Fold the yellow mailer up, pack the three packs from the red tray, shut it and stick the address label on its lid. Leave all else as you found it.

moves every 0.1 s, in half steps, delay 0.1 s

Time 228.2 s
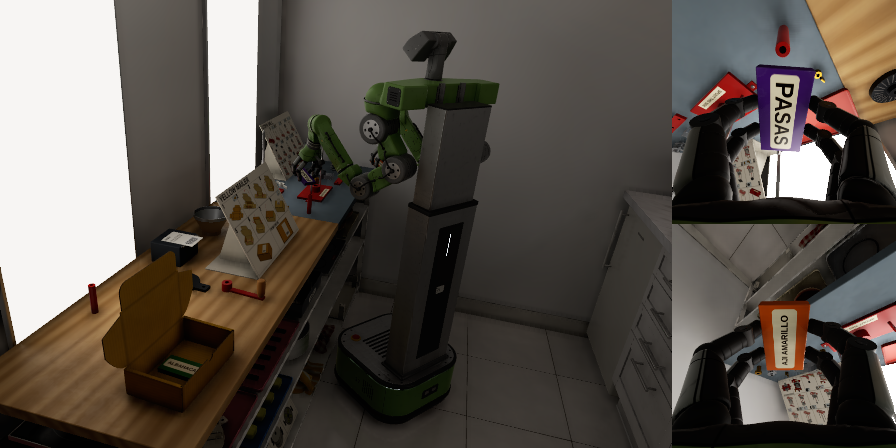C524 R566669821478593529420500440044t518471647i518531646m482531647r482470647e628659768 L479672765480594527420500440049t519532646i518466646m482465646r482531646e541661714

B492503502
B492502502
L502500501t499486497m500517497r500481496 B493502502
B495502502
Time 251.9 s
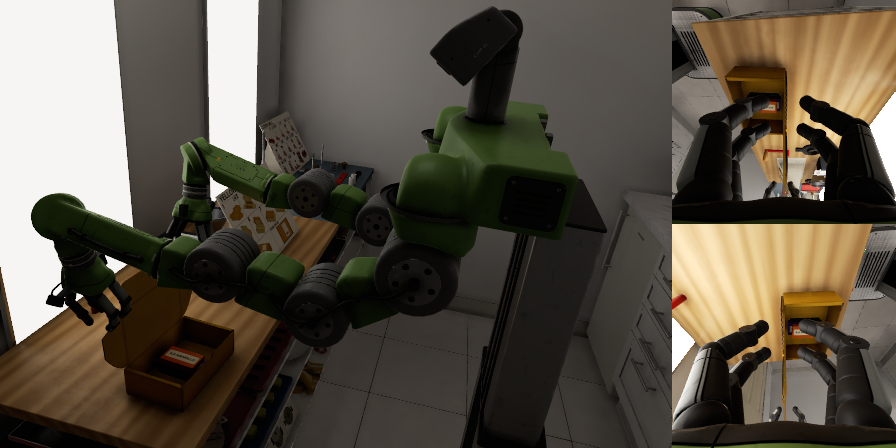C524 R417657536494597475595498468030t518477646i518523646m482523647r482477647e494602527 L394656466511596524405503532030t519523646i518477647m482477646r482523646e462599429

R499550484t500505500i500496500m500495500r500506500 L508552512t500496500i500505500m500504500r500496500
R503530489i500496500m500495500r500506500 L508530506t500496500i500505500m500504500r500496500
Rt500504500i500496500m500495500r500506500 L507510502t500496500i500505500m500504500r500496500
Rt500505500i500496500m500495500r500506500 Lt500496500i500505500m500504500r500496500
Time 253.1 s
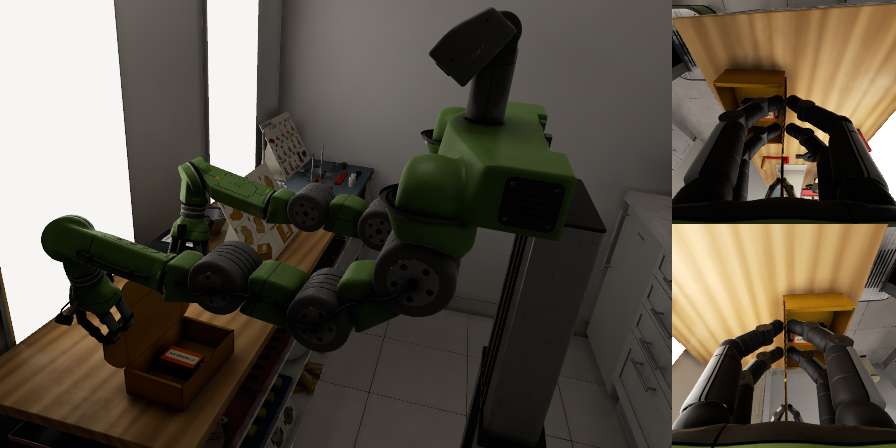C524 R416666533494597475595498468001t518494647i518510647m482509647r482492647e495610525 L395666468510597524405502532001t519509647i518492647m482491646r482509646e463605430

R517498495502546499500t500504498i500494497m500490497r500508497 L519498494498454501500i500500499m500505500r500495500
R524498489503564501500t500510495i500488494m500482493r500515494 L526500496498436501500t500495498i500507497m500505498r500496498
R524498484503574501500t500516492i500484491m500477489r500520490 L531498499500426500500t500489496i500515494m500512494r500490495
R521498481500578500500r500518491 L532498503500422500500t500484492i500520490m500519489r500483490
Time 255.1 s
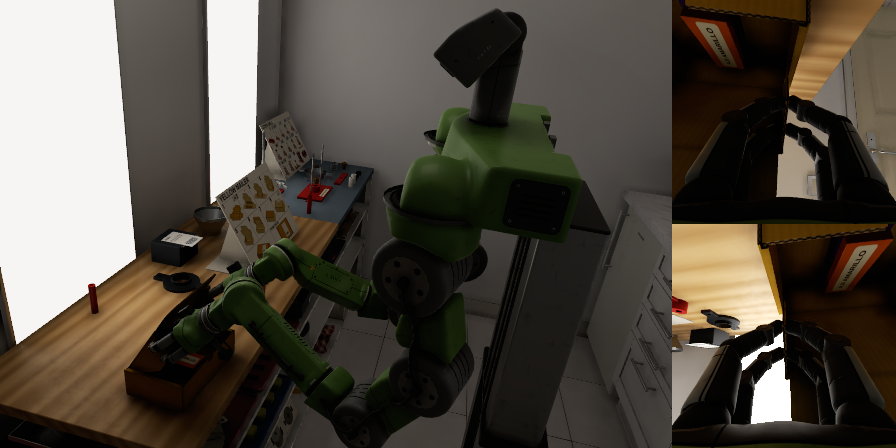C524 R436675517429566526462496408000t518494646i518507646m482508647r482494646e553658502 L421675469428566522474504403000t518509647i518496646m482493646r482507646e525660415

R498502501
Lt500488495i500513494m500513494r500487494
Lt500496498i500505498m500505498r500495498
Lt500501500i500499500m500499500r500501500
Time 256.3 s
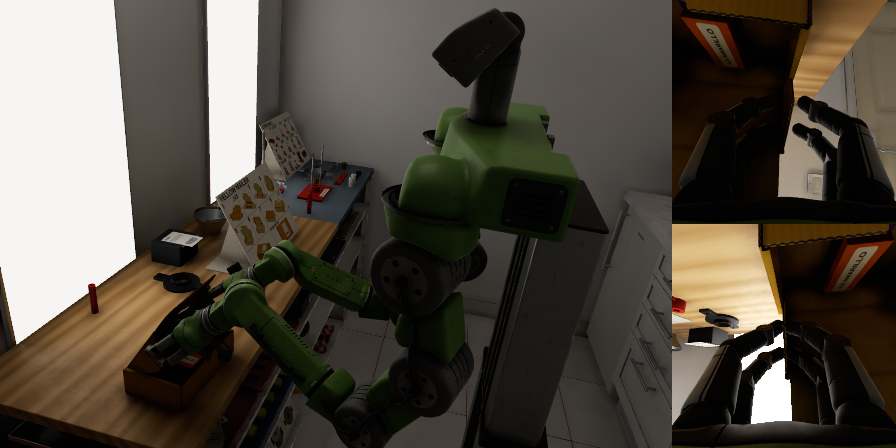C524 R436676517429566526462496407000t518494646i518508646m482508647r482495646e554658502 L420675469428566522474504404025t518524646i518482646m482482646r482520646e526660415

Li500498501r500500501
hold
Li500499500
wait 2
L499504498499502504500
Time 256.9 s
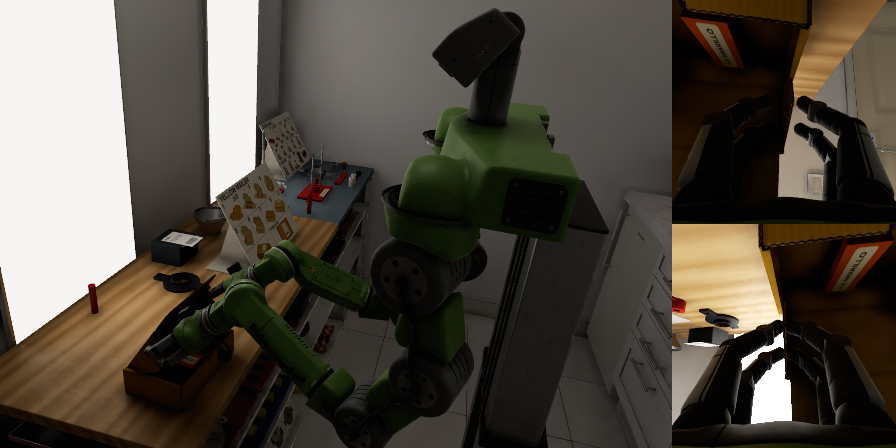C524 R436676517429566526463496407000t518494646i518508646m482508647r482495646e554658502 L420675469428566522474504404026t518521646i518479646m482479646r482521647e526660415

L494532494500506521500
L488564489504508539500
L482580491509506550500
L480574498513502550500
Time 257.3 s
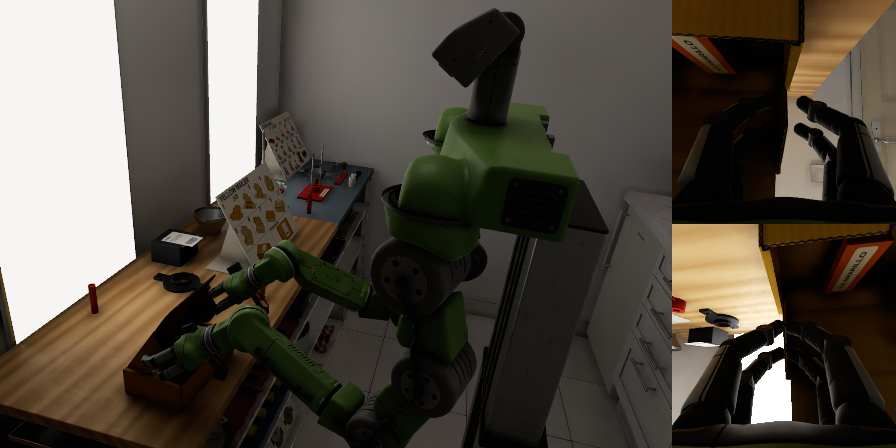C524 R436676517429566526463496407000t518494646i518508646m482508647r482495646e554658502 L418683468419552525470500405026t518521646i518479646m482479646r482521647e531662411

L490548503512502532500
hold
R502500499 L503500501501502504500
hold
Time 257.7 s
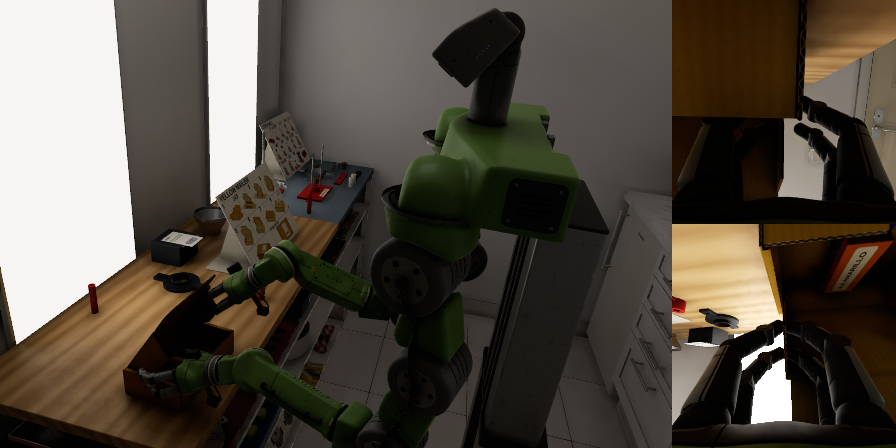C524 R436676517429566526463496407000t518494646i518508646m482508647r482495646e554658502 L415691469411535529469500405026t518521646i518479646m482479646r482521647e535665408

hold
Lt500498500i500502500m500502500r500497500
Lt500496500i500504500m500505500r500494500
Lt500496500i500504500
Lt500496500i500504500m500505500r500494499
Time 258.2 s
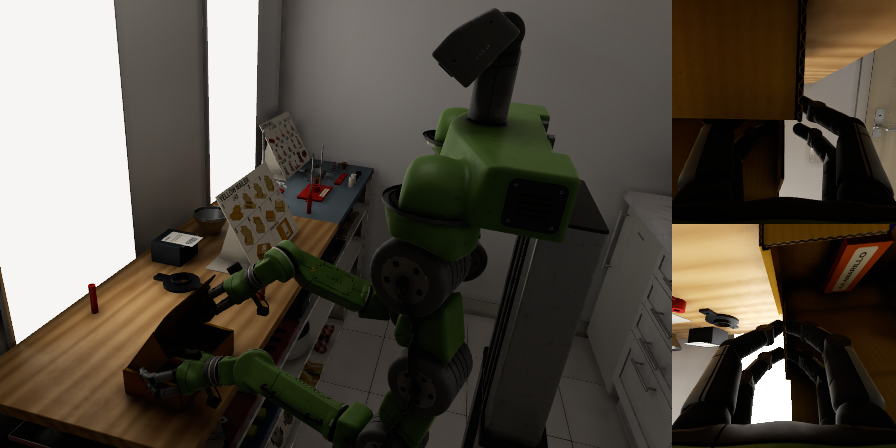C524 R436676517429566526463496407000t518494646i518508646m482508647r482495646e554658502 L415691469411534529469500405021t518518646i518481646m482481646r482517647e535665408

Lt500496500i500504500m500505500r500494499
Lt500496500i500504500m500505500r500495500
Lt500496500i500504500m500505500r500496500
Lt500501500i500504500m500505500r500496500
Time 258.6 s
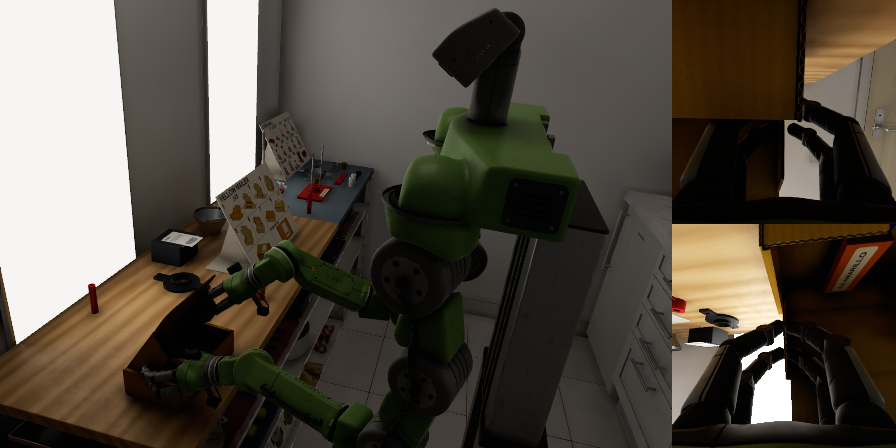C524 R436676517429566526463496407000t518494646i518508646m482508647r482495646e554658502 L415691469411534529469500405013t518515647i518486646m482487646r482511646e535665408

Li500504500m500505500r500495500
Li500504500m500500499r500495500
Li500505500m500499500r500496500
Li500505500
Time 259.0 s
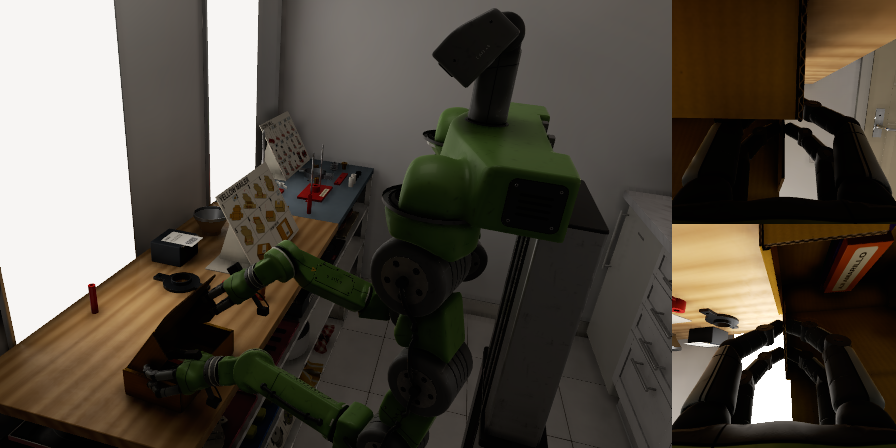C524 R436676517429566526463496407000t518494646i518508646m482508647r482495646e554658502 L415691469411534529469500405010t518516647i518490646m482489647r482507647e535665408

Li500505500r500500499
Lt500494498i500508496m500509496r500491496
Lt500482492i500523486m500525487r500475486
Lt500473486i500536474m500537476r500463474
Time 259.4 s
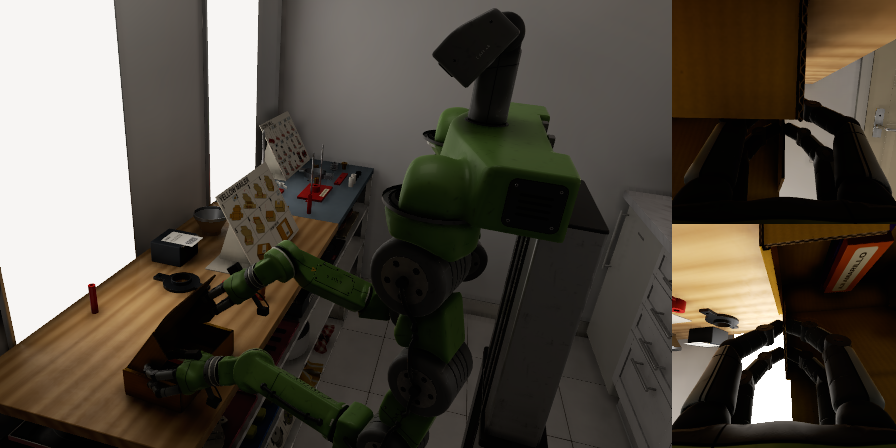C524 R436676517429566526463496407000t518494646i518508646m482508647r482495646e554658502 L415691469411534529469500405005t518514646i518493646m482491646r482505646e535665408

Lt500472484i500538472m500538474r500462471
hold
hold
Lt500474485
Ri500487494r500520488
L502496499
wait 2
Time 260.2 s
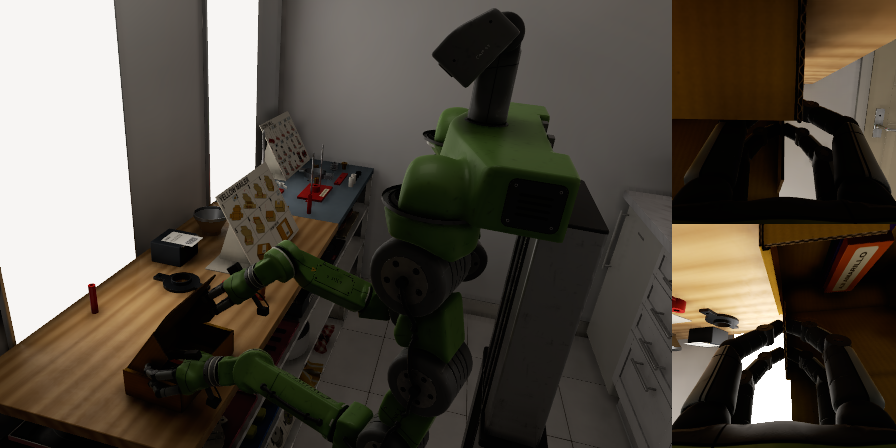C524 R436676517429566526463496407000t518494646i518508646m482508647r482495646e554658502 L415691469411534529469500405003t518513645i518494646m482491645r482504645e535665408

hold
Rt500507497i500493497m500489495r500511495
Rt500499500i500499500m500499500r500501500
Ri500501500m500501500r500499500
Rt500499500i500502500m500501500r500499500
Rt500499500i500503500m500502500r500498500
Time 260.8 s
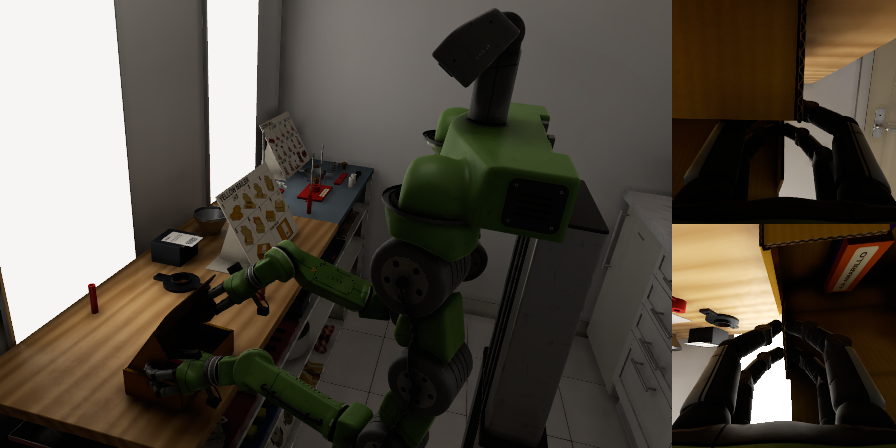C524 R436676517429566526462496407001t518492647i518509646m482510647r482493646e554658502 L415691469411534529469500405003t518513645i518494646m482491645r482504645e535665408

Rt500498500i500503500m500502500r500498500
Rt500491499i500509500m500508499r500490499
Rt500484499i500514501m500512500r500485500
Rt501478498i500517500m500516499r500482500
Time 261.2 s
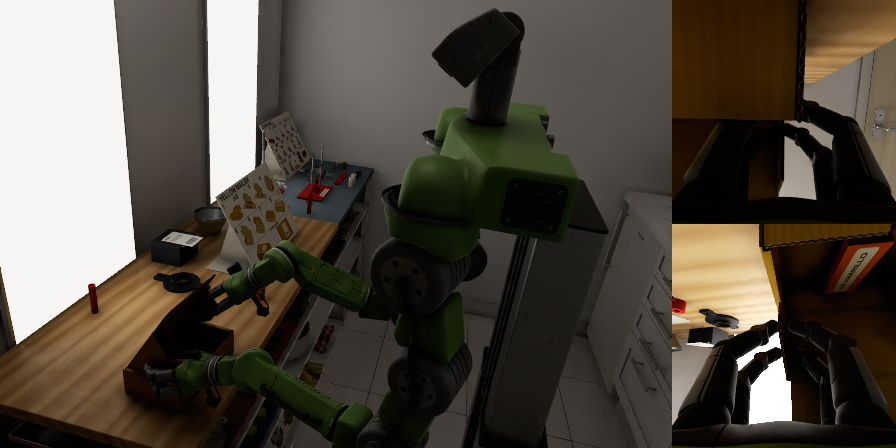C524 R436676517429566526462496407018t518483646i518517646m482516647r482485646e554658502 L415691469411534529469500405003t518513645i518494646m482491645r482504645e535665408

Rt501486500i500511501r500487501
Rt500496500
Rt500502501
R519484494
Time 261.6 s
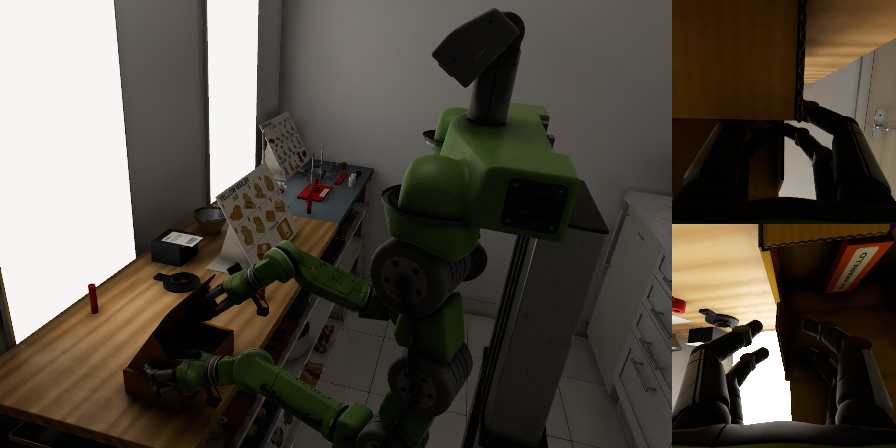C524 R436676517429566526462496407041t518471646i518528647m482528646r482473647e554658502 L415691469411534529469500405003t518513645i518494646m482491645r482504645e535665408

R547456483
R564432476506484492500t500501500
R560422477519460480500
R544418480529440470500 L504498499
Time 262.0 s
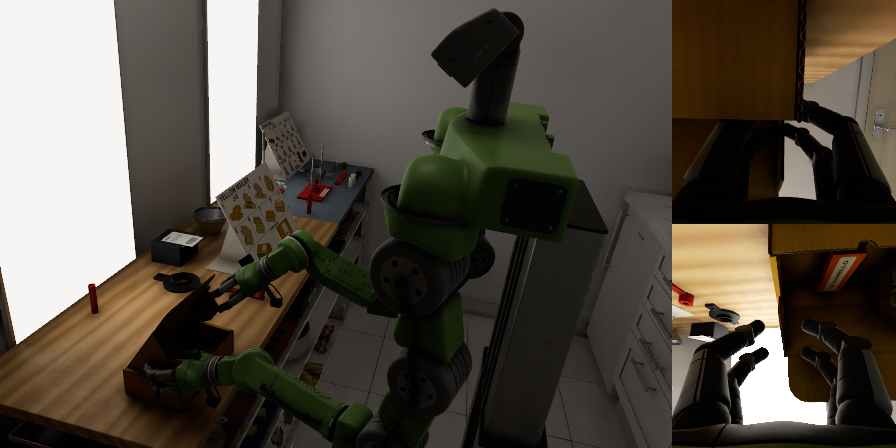C524 R446664513430568521474503403040t519472647i518528647m482528646r482473647e559655502 L415691469411534529469500405003t518513645i518494646m482491645r482504645e535665408

R525416478531432465500
R501416470531432463500
R477422461531432463500
R457432455531432465500
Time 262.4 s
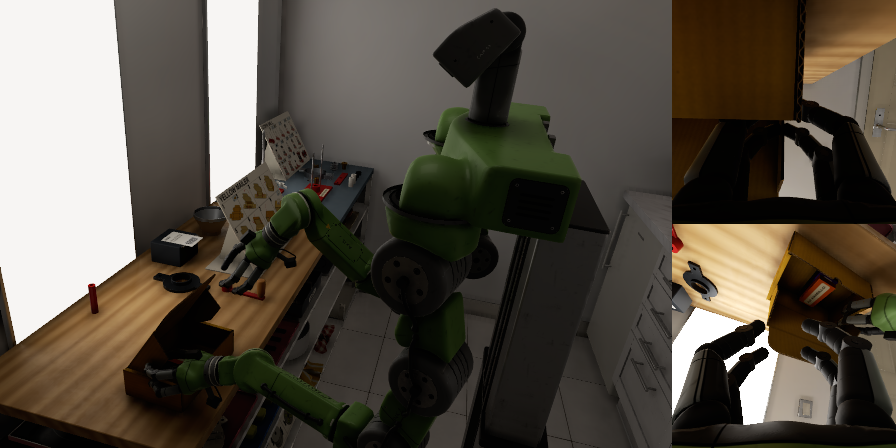C524 R447649507442581507524525406040t519472647i518528647m482528646r482472647e545644503 L415691469411534529469500405003t518513645i518494646m482491645r482504645e535665408

R442446453531432465500
R431464454531432465500
R423480455531432465500
R421496455532432467500
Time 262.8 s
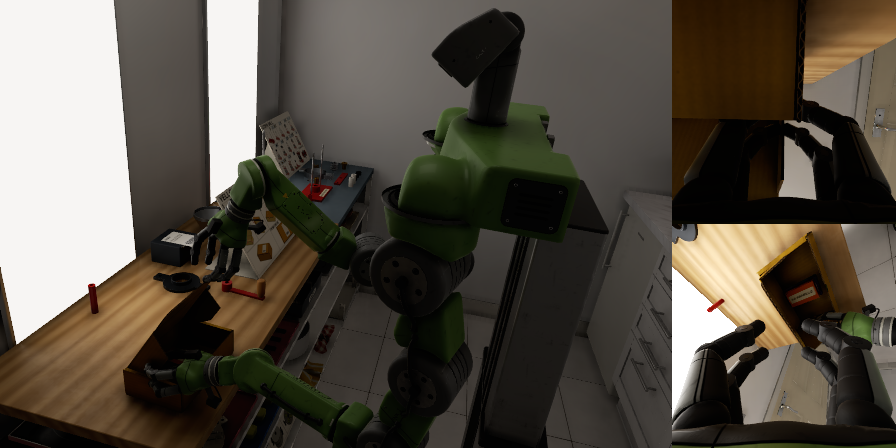C524 R436642499460591503566531431040t519472647i518528647m482528646r482472647e528629501 L415691469411534529469500405003t518513645i518494646m482491645r482504645e536665408

R423506453530434468500 Li500537474m500537475r500462471
R428518451522448476500
R436530449512474490500
R464540457
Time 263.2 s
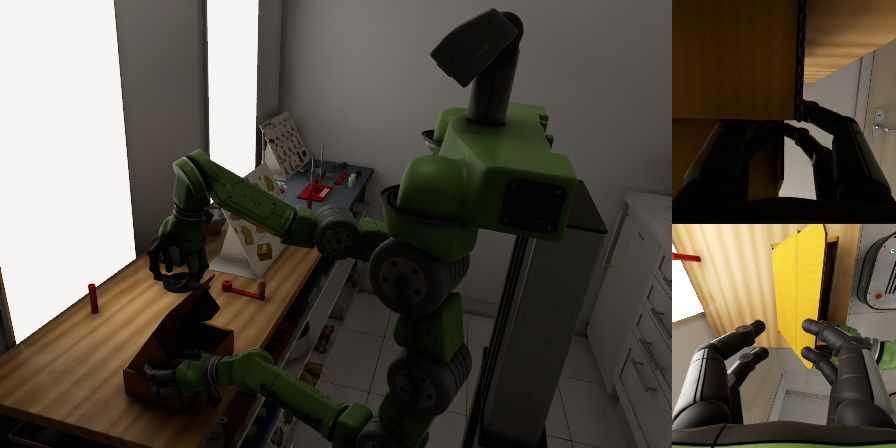C524 R421644489478597507592523469040t519472647i518528647m482528646r482472647e508612495 L415691469411534529469500405003t518512645i518493646m482491645r482503645e536665408

R504536472
R529532485
R533528492499500503500
R527530494m500500501
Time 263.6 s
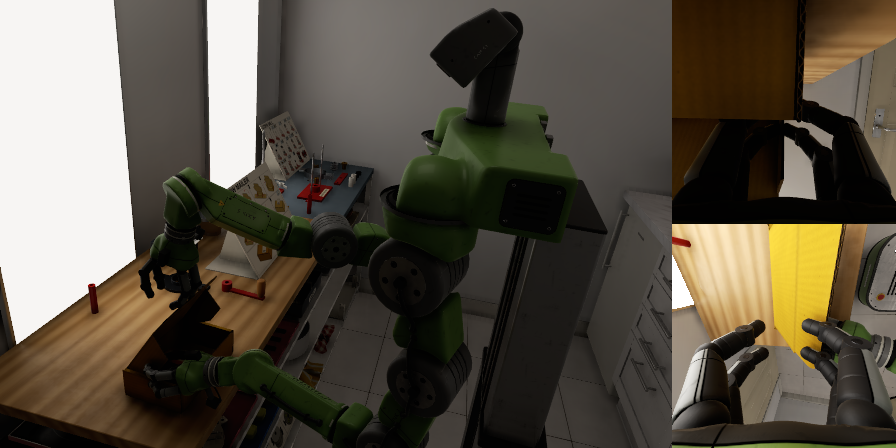C524 R421651483477597508592524470040t519472647i518528647m482528646r482472647e507616492 L415691468411534529469500405003t518513645i518494646m482491645r482503645e536665408

R522536495
R516542497i500501500
R512546498
R508546500i500503500m500503501
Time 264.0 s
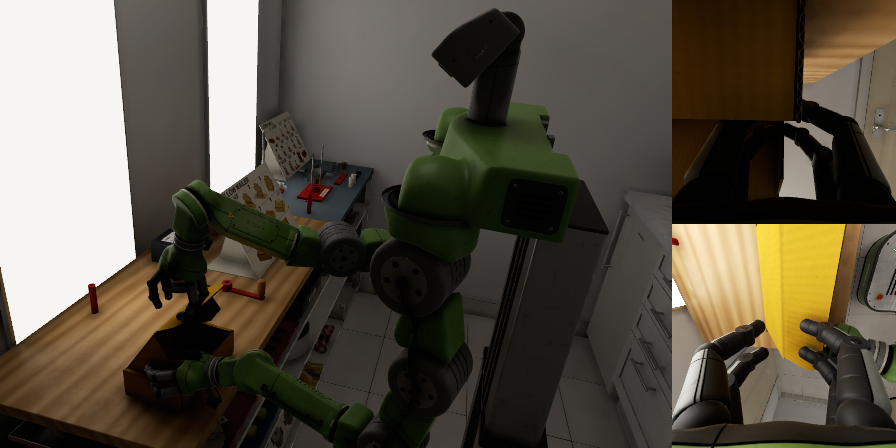C524 R424657482477597507592524470037t519472647i518526646m482526646r482472647e510620492 L415691468411534529469500405003t518513645i518494646m482491645r482503645e536665408

R503544501m500504501
R495542504i500504501
R489540505499500498500m500504501
R485536507498500494500i500504501m500504501
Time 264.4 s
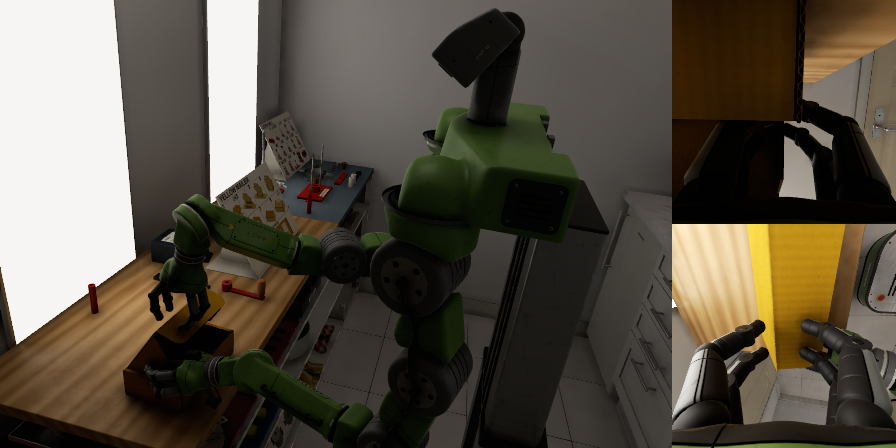C524 R423665482478597507593523470039t519472647i518527646m482527646r482472647e510624492 L415691469411534529469500405003t518513645i518494646m482491645r482503645e536665408

R483532507496500487500m500504501
R482528510495500483500m500501500
R480524510494500481500m500499500
R484518509495500485500m500498500
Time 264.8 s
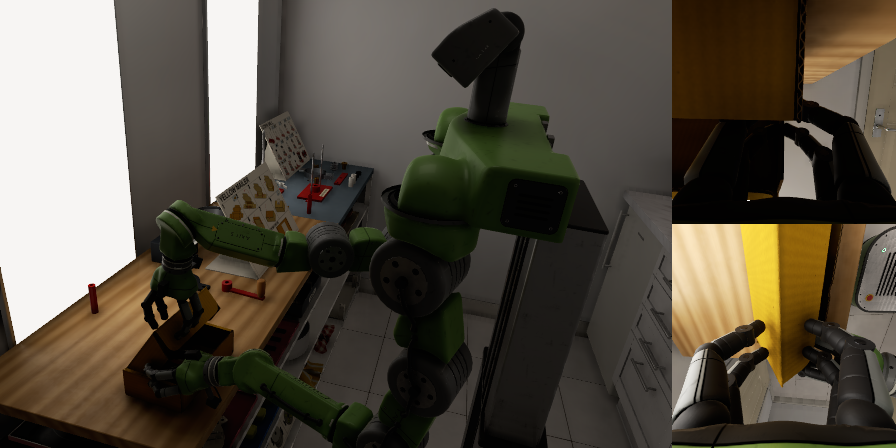C524 R420670483488599504594513470043t519472647i518531647m482531647r482472647e505621493 L415691469411534529469500405003t518513645i518494646m482491645r482503645e535665408

Ri500499500m500497500
R499504504499500498500i500498500
Ri500497500m500496500
Ri500496500
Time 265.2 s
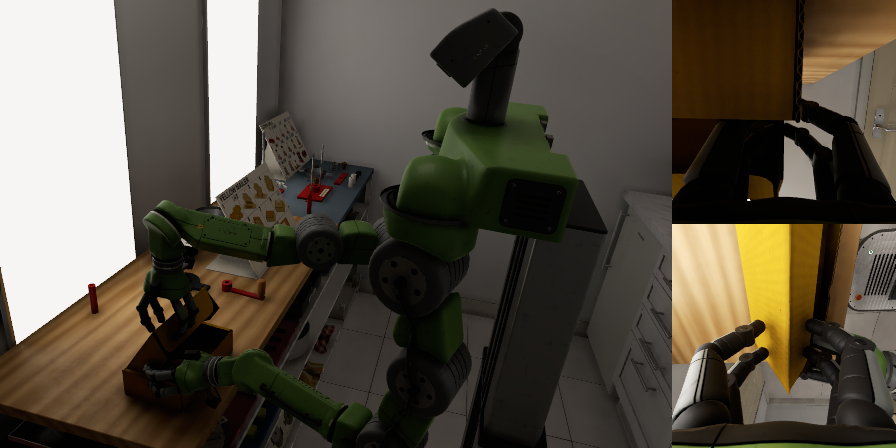C524 R419671484494600502595506470043t519472647i518531647m482530647r482472647e499616493 L415691469411534529469500405003t518512645i518493646m482491645r482503645e536665408

Rm500495499
R501504502502500508500t500505500i500500499m500499500r500505500 Lt500486493i500521489m500520489r500478487
R503504501505500515500i500501500e527524498 Lt500501500i500501500m500501500r500499500
R504504501506500521500t500505500r500505500 L521490494i500499500m500499500r500501500
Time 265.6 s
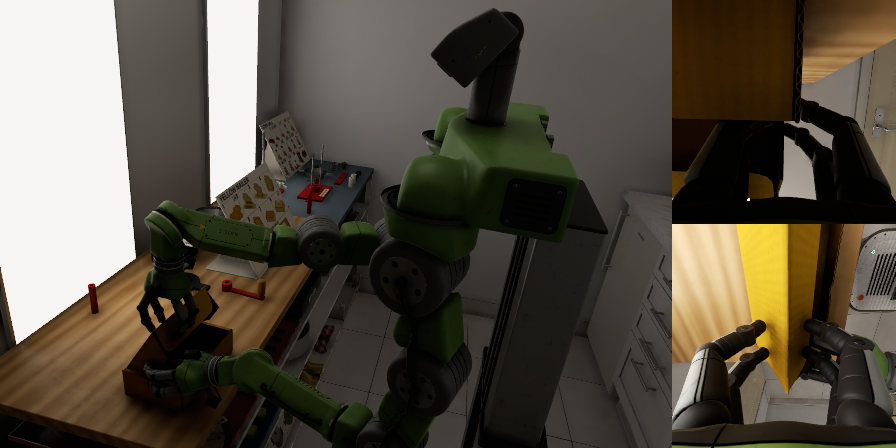C524 R419671484491600503595509470040t519474647i518530646m482530647r482474647e499617493 L415691469411534529469500405004t518513645i518493646m482491646r482504646e535665408

R503504503506502521500t500501499i500495499m500495499r500503499 L549478483t500501500i500499500m500499500r500501500
R503504503505502515500t500503499i500489498m500489498r500507498 L578470474t500501500i500499499m500499500r500501499
Ri500490498 L595466469t500503500i500498500m500498500r500501499
R504506501504500507500t500504499i500494499m500493499r500506498 L582462460498498492500t500509500i500488500m500490500r500513499
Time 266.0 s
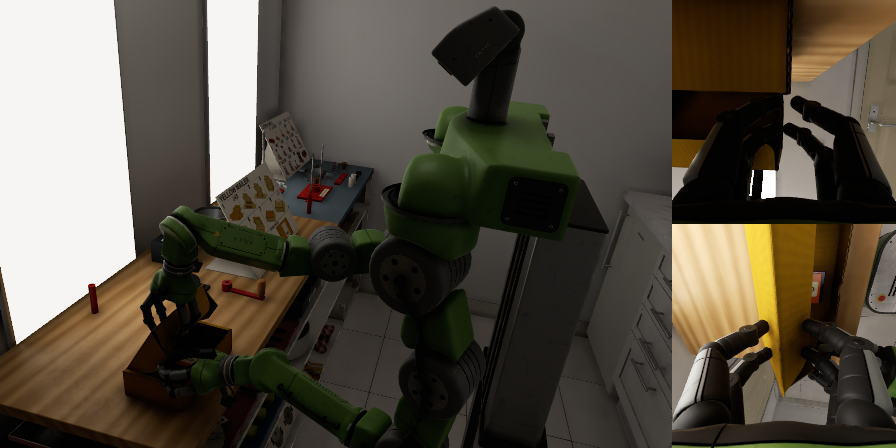C524 R419671484480598506593521470033t519477646i518526646m482526646r482478646e506623493 L429685464411535529469500405008t519515646i518491646m482489646r482507646e546663399

R512512498507500515500 L553460448494498479500i500488500r500515500
R522520495507500523500i500498500 L527458439486498462500t500505501i500490500r500513501
R529528493509500531500 L522458437482500447500t500500501m500496500
R529532493510500532500 L522460437481500437500
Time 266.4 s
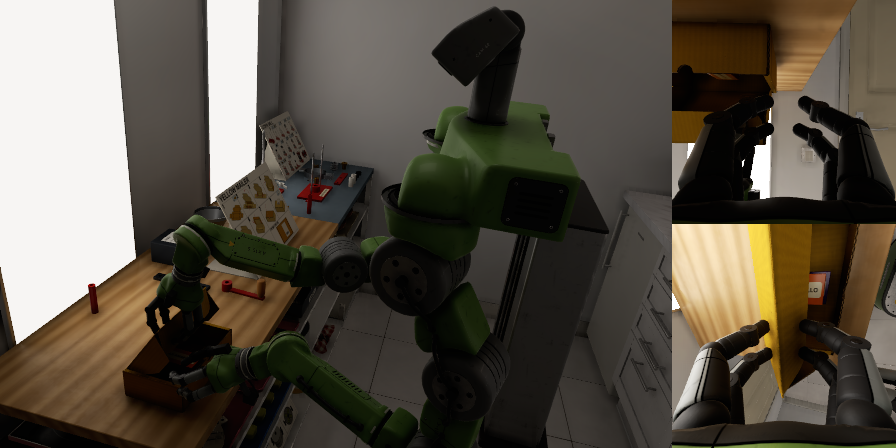C524 R421673483469594510590533471031t519478646i518525646m482525646r482478646e512629492 L436679453419552525470500405027t519523646i518480646m482480646r482520646e552660397

R529536493510500532500 L522468435479500433500t500499500
R525538492509500531500 L518478430477500432500
R523538493510500526500 L515486426477498432500
R520536496508500520500 L511490442483498445500
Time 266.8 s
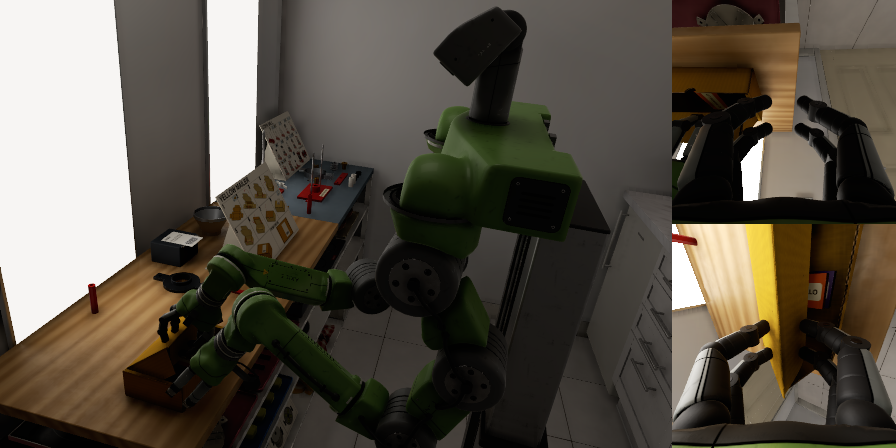C524 R425679482449584517580554474031t519478646i518525646m482525646r482479645e528642492 L441674439450585516469500405027t519522646i518479646m482478646r482521647e540656406

R516536497506500519500
R511528496505500515500 L502500493496500489500
hold
hold
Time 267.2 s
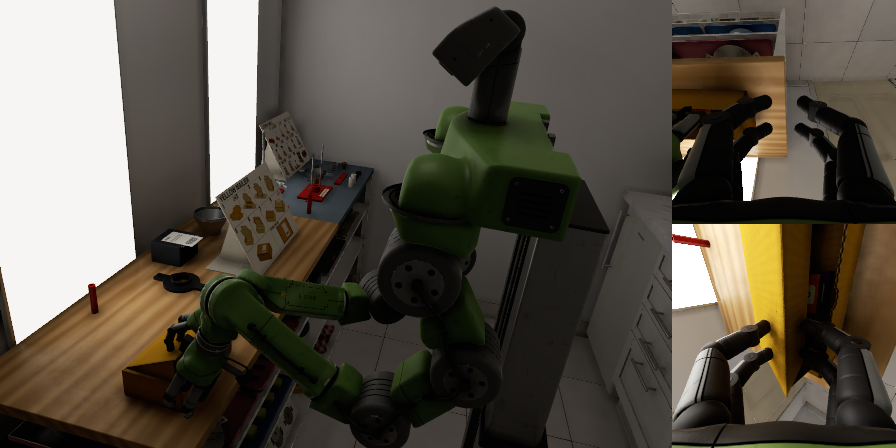C524 R428685481439577520573564477031t519479646i518525646m482526646r482479645e537648493 L443674433467594511470500405027t519522646i518479646m482478646r482521647e530651410

hold
hold
hold
R510500499493500485500t500501500i500498500m500497500r500502500 L502498499
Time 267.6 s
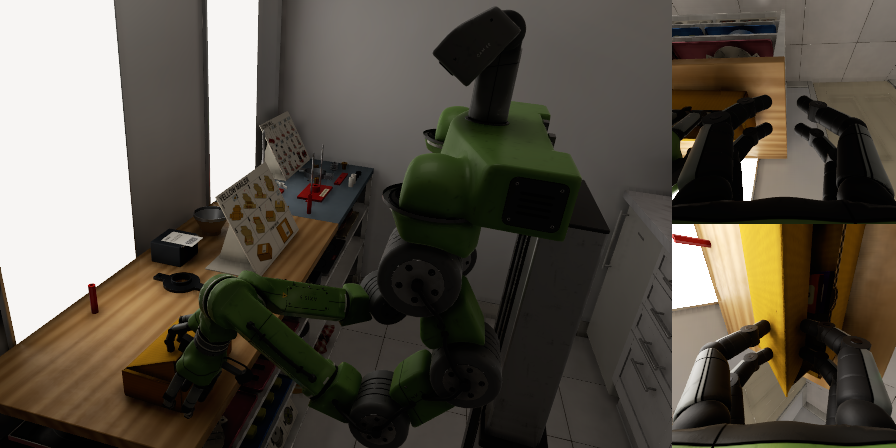C524 R428685481439576520573564477031t519478646i518526646m482526646r482479645e538648493 L443674433468594510470500405027t519522646i518479646m482478646r482521647e529651410

R518500497489500470500t500501500i500499500m500499500r500501500
R517498495488498462500t500500499i500501500m500501500r500500499
R519502494488498462500t500500499i500502499m500501499r500500499
R519504494489500466500t500500499m500501499r500500499
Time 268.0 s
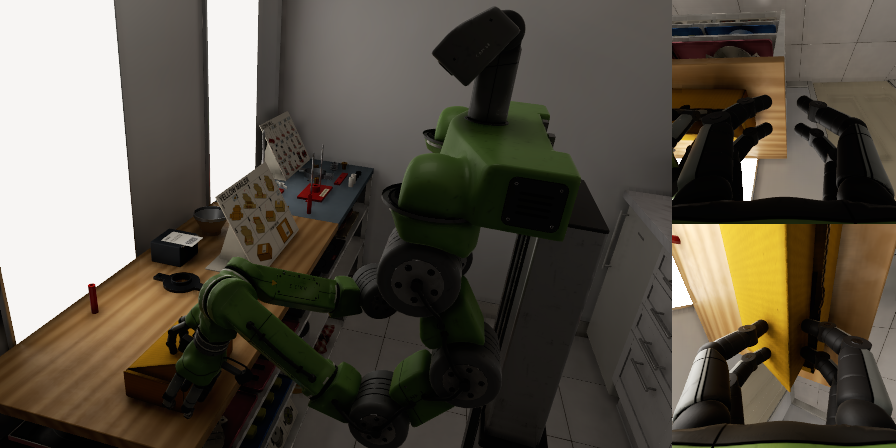C524 R431685480458590514585544473038t519475646i518528646m482529647r482474646e531643493 L443674433468594510470500405027t519522646i518479646m482478646r482521647e529651410

R521508494491500469500i500501500
R522514495493500477500i500500501
R522524495495500483500i500499500m500499500r500502500
R518532497497502490500r500503500
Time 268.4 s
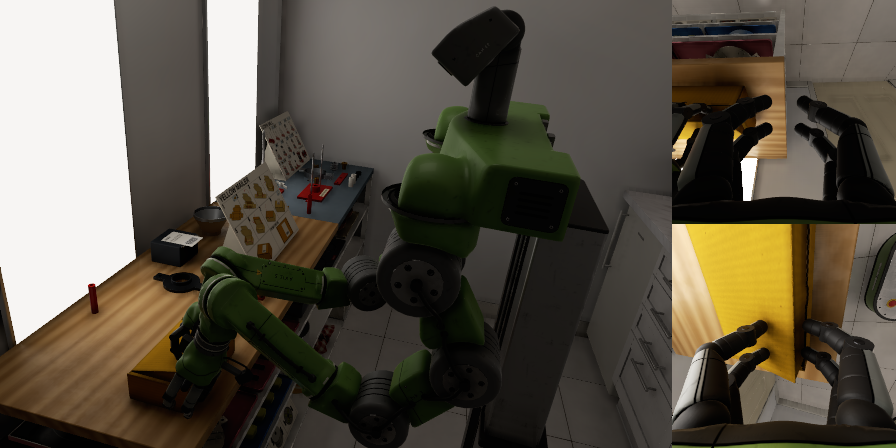C524 R436688479474596509592528471037t519475645i518528646m482529646r482474646e526640493 L443674433468594510470500405027t519522646i518479646m482478646r482521647e529651410

R514534498
R508528500499500498500m500499500r500505499
R506522500r500506499
R503514501
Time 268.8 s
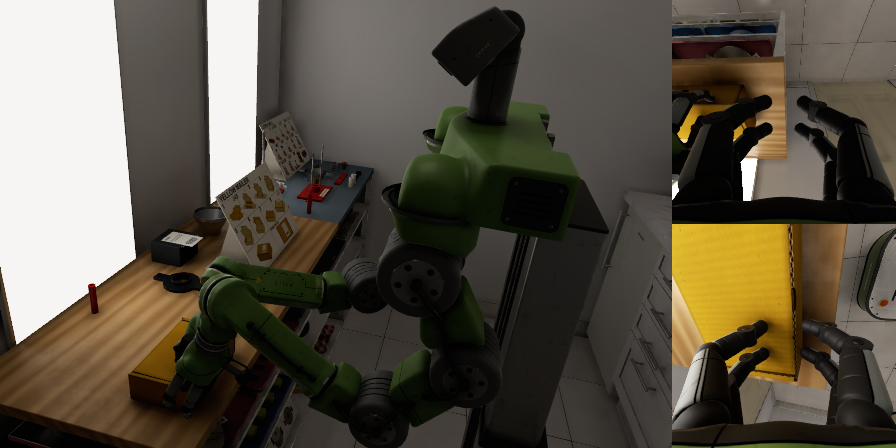C524 R437693478475597508592526471036t519475645i518527646m482527646r482474645e527641493 L443674433468594510470500405027t519522646i518479646m482478646r482521647e529651410

R504514501
Rr500506500
R504508501
R504488501
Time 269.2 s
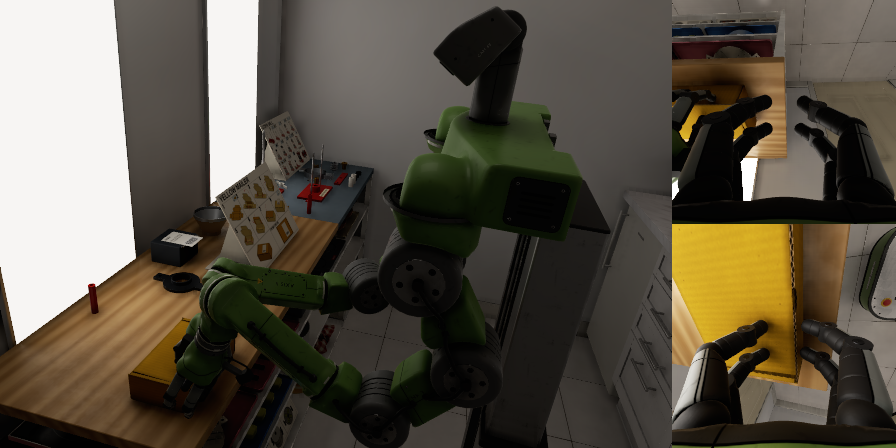C524 R437694478474596508592527470036t519475645i518527646m482527646r482474645e527642493 L443674433468594510470500405027t519522646i518479646m482478646r482521647e529651410

R503462501r500507500
R489422504498500494500t500499500r500504500
R483402512497500490500t500498501i500500501r500496501
R495420545499500496500t500497501m500501501r500493501
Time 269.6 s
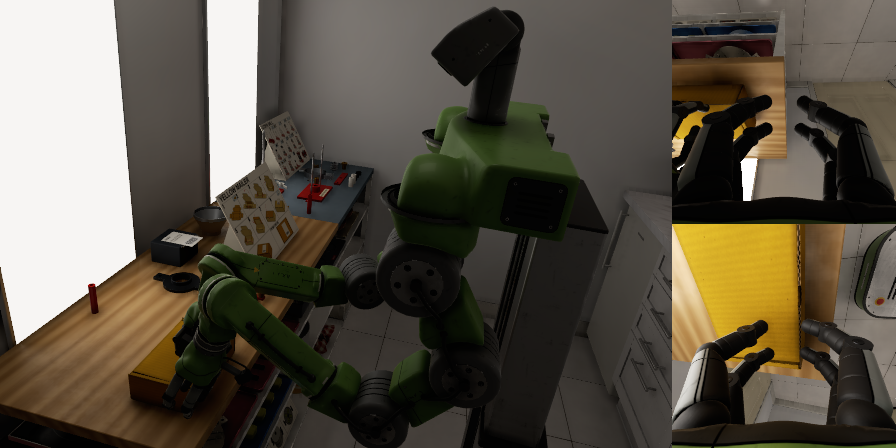C524 R436684479477597507592524470036t519475645i518527646m482527646r482480645e525639493 L443674433468594510470500405027t519522646i518479646m482478646r482521647e529651410

R517456581501500504500i500501501
R537478600502500508500
R546482601505500509500r500498500
R555486596505500509500
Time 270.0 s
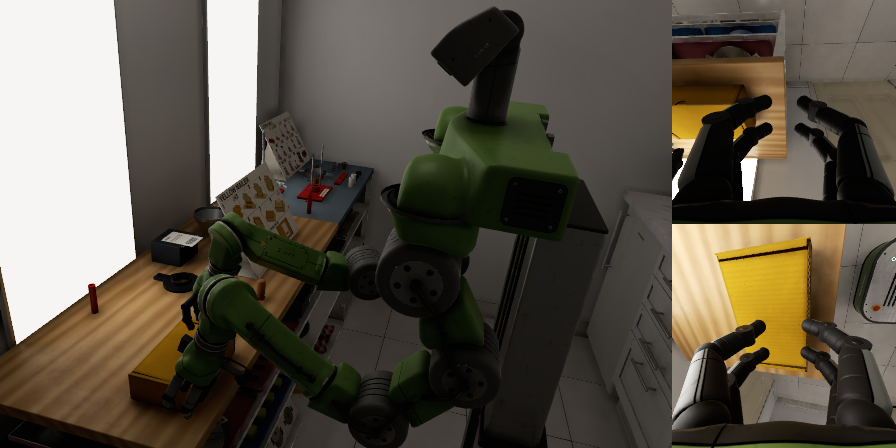C524 R440674497474596508592527471039t519473646i518528647m482528647r482473646e530637499 L443674433468594510470500405027t519522646i518479646m482478646r482521647e529651410

R559488591504500507500
R563490589504500507500
R563490589505500509500
R563490589505502509500
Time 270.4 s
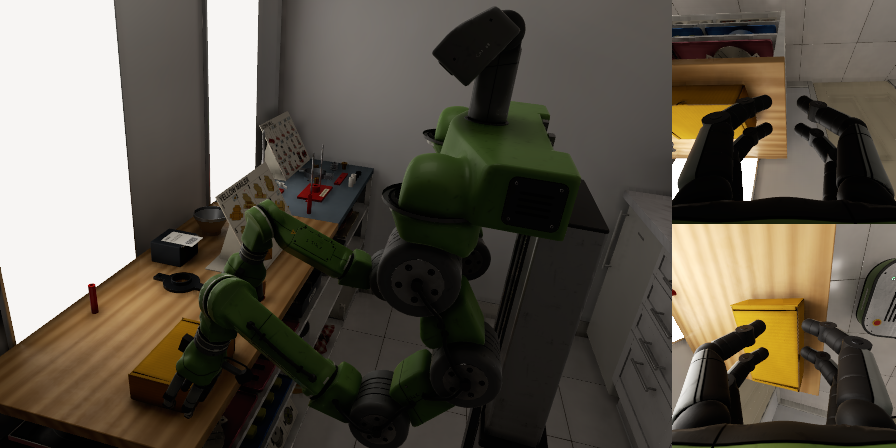C524 R453672515468594510590533472039t519473646i518528647m482528647r482472646e544640504 L443674433468594510470500405027t519522646i518479646m482478646r482521647e529651410

R559490582504502507500
R539494553504500505500
R517498522
Re506482498
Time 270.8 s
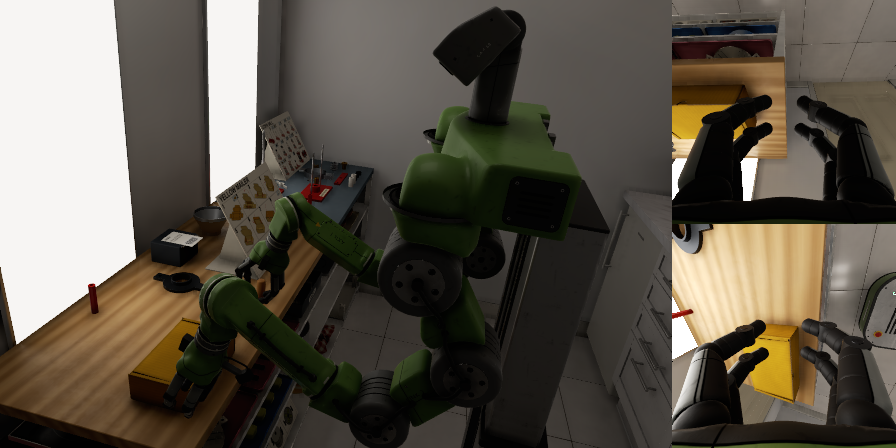C524 R460671527464593511588538472039t519473646i518528647m482528647r482472646e552642505 L443674433468594510470500405027t519522646i518479646m482478646r482521647e529651410

Re502482499
hold
hold
hold
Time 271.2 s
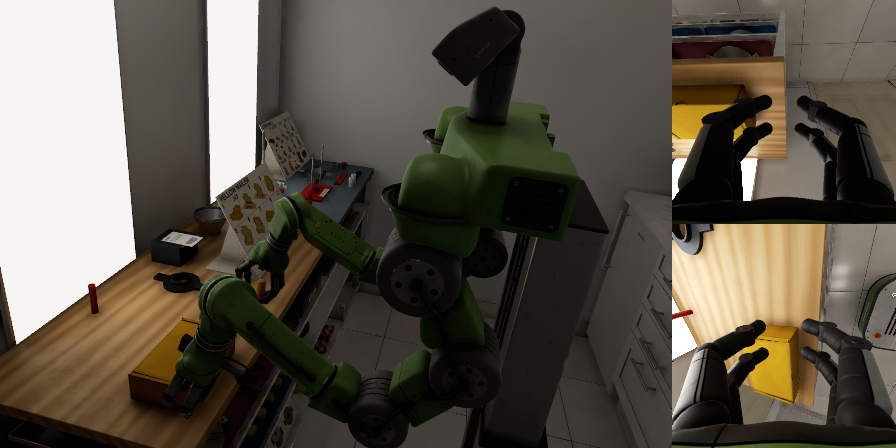C524 R460671527464593512588537472039t519473646i518528647m482528647r482472646e553640505 L443674433468594510470500405027t519522646i518479646m482478646r482521647e529651410

R502498499
R502498499
R502496499
hold
hold
